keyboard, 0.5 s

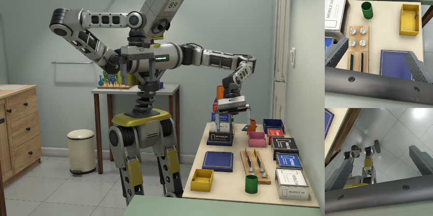R -89 201 1368, 0 100 0, -78 0 -62, 110. L 271 403 1445, -6 70 -71, -94 20 28, 110. Base. Camera 577, 0 22 98, 100 2 0

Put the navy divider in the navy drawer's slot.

L> d6 f47 w45 i14 q11 j8
